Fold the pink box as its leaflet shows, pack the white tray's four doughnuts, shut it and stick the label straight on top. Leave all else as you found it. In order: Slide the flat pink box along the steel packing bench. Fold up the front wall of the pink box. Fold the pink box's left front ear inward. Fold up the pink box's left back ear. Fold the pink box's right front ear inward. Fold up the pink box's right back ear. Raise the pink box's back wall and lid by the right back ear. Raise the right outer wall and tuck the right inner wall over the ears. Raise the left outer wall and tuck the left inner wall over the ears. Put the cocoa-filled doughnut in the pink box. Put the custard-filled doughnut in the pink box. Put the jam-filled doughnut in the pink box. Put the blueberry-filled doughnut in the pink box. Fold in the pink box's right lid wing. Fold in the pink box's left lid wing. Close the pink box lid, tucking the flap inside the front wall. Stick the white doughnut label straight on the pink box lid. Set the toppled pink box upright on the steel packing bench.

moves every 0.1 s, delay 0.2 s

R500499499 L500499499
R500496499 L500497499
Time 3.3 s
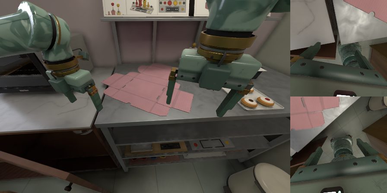C541 R529549292500600499594500466110e590500255 L446564310500600500594501465110e378520287 E520541

R499490498e498490496 L499490499501500500500e500496500
R499482497501500500500e496480492 L499481498e499489499
R499475497e495475490 L499475497e500481497
R500472498e493475490 L500472498e501479497
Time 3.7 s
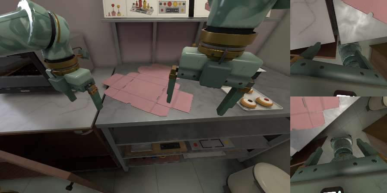C541 R530548293500600500594500466110e590499255 L446563312500600501594501465110e379522288 E520541

R500479500e495480493 L500480500e501484498
R500481501e495480494 L500482501e500483498
R500479500e495478493 L500479499e501480497
R500479499e495479493 L500478499e501480497
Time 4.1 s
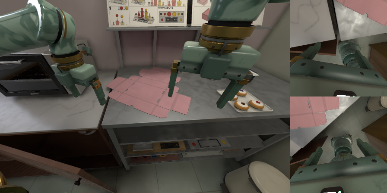C541 R531547298500600500594500466110e589498256 L448562316500600501594501465110e381522292 E520541

R500483500e495482495 L500482500e501482497
R500484502e495482495 L501484501e501483498
R501488501500500500500e496484496 L501488501e501486499
R501495500e499491499 L500495500500500500500e501493500
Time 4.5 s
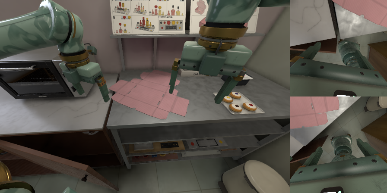C541 R533548303500600500594500466110e589498257 L450563321500600501594501465110e383523295 E520541

hold
L500500501
hold
R500498499500500500500
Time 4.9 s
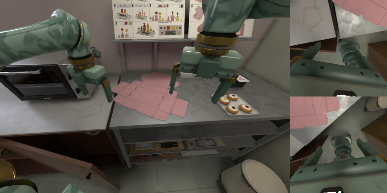C541 R534551305500600499594500466110e589500259 L450566323499600500594501465110e384525297 E520541

E498500
E482497
E453493
E420488
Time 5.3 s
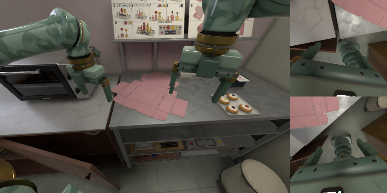C541 R532551305500600499595500467110e589500261 L449565322500600501594501467110e383525295 E519541

E395484
E387483
E398484
E426489
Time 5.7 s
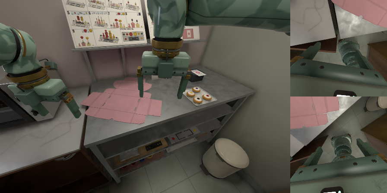C537 R495552312500600499599500512110e565502297 L412567290499600500599501512110e365527237 E493537

hold
hold
hold
hold
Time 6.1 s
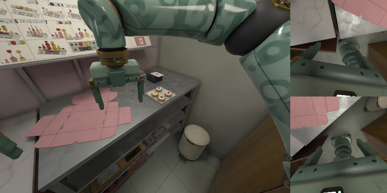C535 R479553310501600499595500531110e551502308 L402568273499600500595501530110e365527212 E482535

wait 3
B501499502
B504495508
B508490516
B512485525
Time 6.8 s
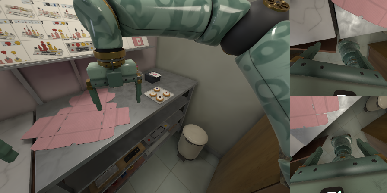C535 R478553310501600500595500531110e550502309 L402568272499600500595501531110e366527211 E482535

B515481532
B518478538
B521475544
B523472547
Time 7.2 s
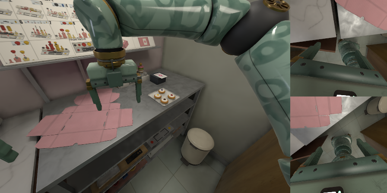C535 R478553310501600500595500531110e550502310 L402568272499600500595501531110e366527210 E482535

B525471549
B525471549
B524472549
B522474545
